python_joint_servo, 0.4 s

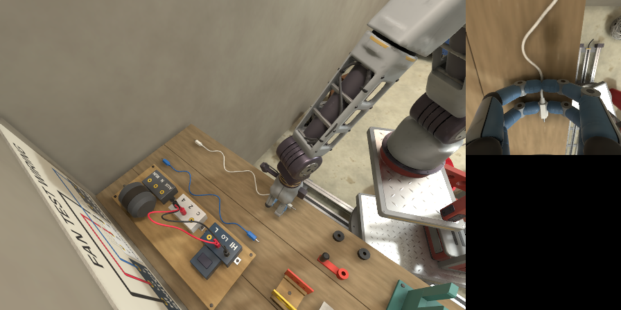R joints -33 30 125 -6 24 155, 668 233 -4, 3 -3 -100, -45 -89 1, 0, tips 18 -9 130, 18 5 130, -18 12 129, -18 -14 128. Torso joints 395. Base. Camera 711 554 655, 18 -57 -80, -97 -24 -5
arm.servo_j([-0.573, 0.525, 2.181, -0.098, 0.425, 2.697])
arm.gripper.move(0.000)
arm.move_thumb(0.018, -0.009, 0.130)
arm.move_index(0.018, 0.005, 0.130)
arm.move_middle(-0.018, 0.012, 0.129)
arm.move_ring(-0.018, -0.014, 0.128)
torso.move(0.395)
base.move(0.000, 0.000, 0.000)

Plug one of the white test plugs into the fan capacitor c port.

arm.servo_j([-0.572, 0.484, 2.176, -0.088, 0.471, 2.687])
arm.move_thumb(0.018, -0.002, 0.126)
arm.move_index(0.018, -0.006, 0.123)
arm.move_middle(-0.018, 0.003, 0.124)
arm.move_ring(-0.018, -0.005, 0.124)
